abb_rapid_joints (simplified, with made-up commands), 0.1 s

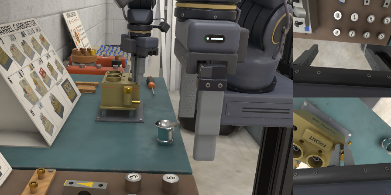R joints -14 50 34 115 -56 53 -132, 324 33 905, 0 0 -100, -64 77 0, 7. L joints 39 14 -23 93 -5 57 -59, 260 587 988, 0 0 -100, 0 -100 0, 110. Torso joints 542. Base. Camera 331 936 1128, -4 -95 -30, -100 3 5
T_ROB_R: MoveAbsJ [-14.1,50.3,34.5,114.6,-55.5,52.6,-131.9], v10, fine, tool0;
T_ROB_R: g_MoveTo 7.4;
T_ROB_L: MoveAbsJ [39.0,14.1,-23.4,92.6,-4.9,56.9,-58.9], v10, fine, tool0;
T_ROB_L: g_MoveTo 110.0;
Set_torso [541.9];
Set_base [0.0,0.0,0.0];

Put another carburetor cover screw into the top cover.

T_ROB_R: MoveAbsJ [-18.2,48.8,29.0,114.4,-51.7,49.4,-107.7], v300, fine, tool0;
T_ROB_R: g_MoveTo 0.2;
T_ROB_L: MoveAbsJ [39.0,14.1,-23.4,92.5,-4.9,57.0,-58.8], v10, fine, tool0;
Set_base [0.0,0.2,0.0];
